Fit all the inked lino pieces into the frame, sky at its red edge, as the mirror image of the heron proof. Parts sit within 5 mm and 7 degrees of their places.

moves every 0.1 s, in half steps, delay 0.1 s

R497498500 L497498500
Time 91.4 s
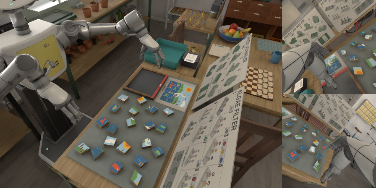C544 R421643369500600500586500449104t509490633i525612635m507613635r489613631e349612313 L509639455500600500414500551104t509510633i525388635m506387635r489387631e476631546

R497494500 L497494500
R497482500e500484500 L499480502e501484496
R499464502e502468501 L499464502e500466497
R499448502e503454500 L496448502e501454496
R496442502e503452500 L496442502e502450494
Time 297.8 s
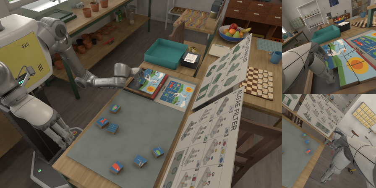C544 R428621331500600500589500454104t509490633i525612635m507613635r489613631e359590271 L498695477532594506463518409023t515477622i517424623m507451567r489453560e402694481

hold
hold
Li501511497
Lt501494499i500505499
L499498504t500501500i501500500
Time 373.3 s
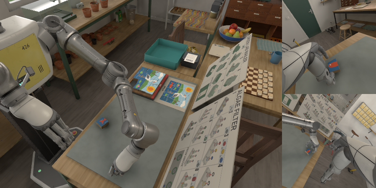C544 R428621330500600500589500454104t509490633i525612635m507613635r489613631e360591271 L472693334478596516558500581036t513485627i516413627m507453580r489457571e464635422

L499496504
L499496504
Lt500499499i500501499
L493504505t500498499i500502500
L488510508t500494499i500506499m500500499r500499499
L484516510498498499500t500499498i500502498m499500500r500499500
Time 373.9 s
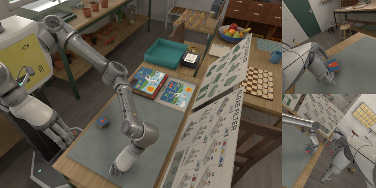C544 R428621330500600500589500454104t509490633i525612635m507613635r489613631e360591271 L471694334478596516558500581033t514483626i516415627m507453580r489457571e464636423

L484518510t500498500i500503499
L486522507t500494500i501506499m500500498r500500498
L493522502t500501499i500499500m500500501r500501501
L497516503t500503500i500497500
Lt499504499
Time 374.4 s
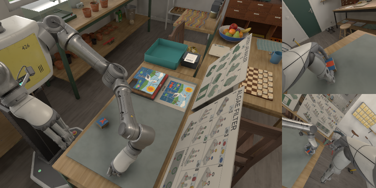C544 R428621330500600500589500454104t509490633i525612635m507613635r489613631e360591271 L469700335478596516558500582030t514482625i517417626m507453580r489457571e463640425

hold
Lt500500499
Lt500499499i499500499
Lt501496498i500504498
Lt501492498i500507498
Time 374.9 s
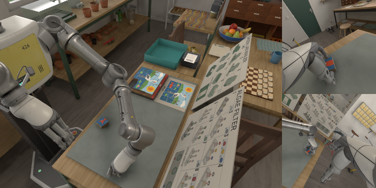C544 R428621330500600500589500454104t509490633i525612635m507613635r489613631e360591271 L469700335478596516558500582032t514483624i516416625m506453580r489457572e463640425

Lt502490499i502510499
Li501510500
Lt499501501i500504498m500500499r500499499
Lt499497500i501508496m500500497r500500497
Lt500491499i502511495m500500496
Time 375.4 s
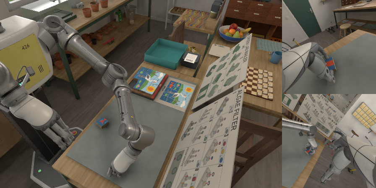C544 R427621330500600500589500454104t509490633i525612635m507613635r489613631e360591271 L469700335478596516558500582026t515480623i517422624m506453580r489457571e463640425

Lt500489498r500500497
Lt501488497m500500497r500500497
Lt501488497m500500497r500500497
L497496503t501488497m500500497r500500497
L497490503t500489497i501510498m500500497r500500497
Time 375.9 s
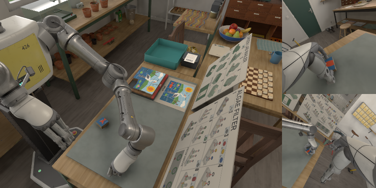C544 R428621330500600500589500454104t509490633i525612635m507613635r489613631e360591271 L469700335478596516558500582025t515479623i517423623m506453574r489457566e463640425

L497474503t500489498m500500497r500499497
L499456504t501489498m501500497r500499497
L499448510500496500500t501490498m501500497
L500452521500492500500t501490498m500499497r500499498
L504464545500484500500t501490498
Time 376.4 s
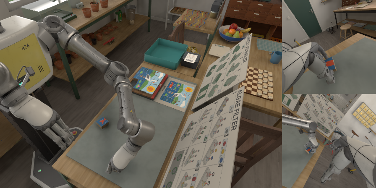C544 R427621330500600500589500454104t509490633i525612635m507613635r489613631e360591271 L469691337478596515555500583025t515479622i517422623m507453569r489455562e466638430

L508476570500478500500t501489498m500499498r500499499e532510595
L510486593499470502500t501489498m500499499r500498499
L511494607499464502500t501490498
L511498614499460502500t501490498
L511500614502460501500
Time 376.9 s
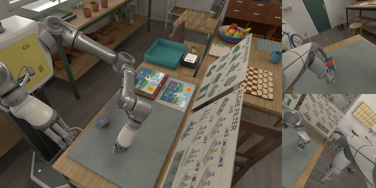C544 R428621331500600500589500454104t509490633i525612635m507613635r489613631e359591271 L472687359475597508530500595025t515479622i517422623m507451568r489453560e472643463

L511500614502460501500
L510500611502462501500
L512500613499462502500
L510498611500462500500
L511500614500460500500
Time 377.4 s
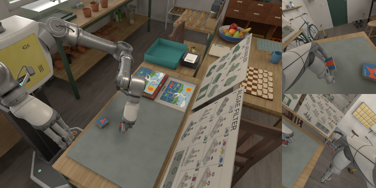C544 R428621331500600500589500454104t509490633i525612635m507613635r489613631e359591271 L475687388474597498495500600025t515479622i517422623m507451568r489453560e466645499

L510500611502460501500
L510500611502462501500
L510500611500462500500
L510500611500462500500
L509500610502462501500
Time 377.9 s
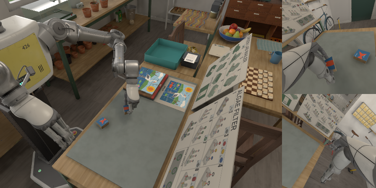C544 R428621331500600500589500454104t509490633i525612635m507613635r489613631e359591271 L479687416476596489460501592025t515479622i517422623m507451568r489453560e451640529

L508500611502460501500
L508500611501460498500
L509500610501462498500
L509500610503462500500
L509500610502460501500
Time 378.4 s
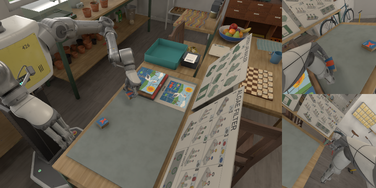C544 R428621331500600500589500454104t509490633i525612635m507613635r489613631e359591271 L481687442481596482434501575025t515479622i517422623m507451568r489453560e435630547

L509500610500460500500
L509500610501460498500e418476543
L509500610503460500500
L508502599503464500500
L505504580501472498500
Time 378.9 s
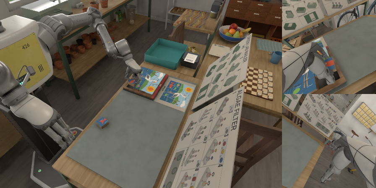C544 R428621331500600500589500454104t509490633i525612635m507613635r489613631e359591271 L484687470488596477412500547025t515479622i517422623m507451568r489453560e414620560

L503506558501480498500
L503504537502486501500
L501504517502492501500
L500506506
hold
